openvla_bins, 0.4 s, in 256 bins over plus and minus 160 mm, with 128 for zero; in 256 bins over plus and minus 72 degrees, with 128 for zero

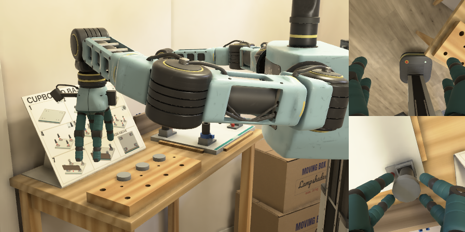R -36 -16 1639, 0 96 27, -77 17 -61, 36, tips 19 -26 131, 19 26 131, -19 28 131, -19 -27 131. L -174 64 902, 0 96 27, 6 -27 96, 112, tips 19 66 131, 19 -66 131, -19 -66 131, -19 66 131. Base. Camera 512, 0 -96 -27

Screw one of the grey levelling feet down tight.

128 128 128 128 45 105 88 128 128 128 128 128 128 128 126 128 128 129 128 128 128 128 128 128 128 255 128 128 128 128 128 128 128 128 128 128 128 128 128 128 128
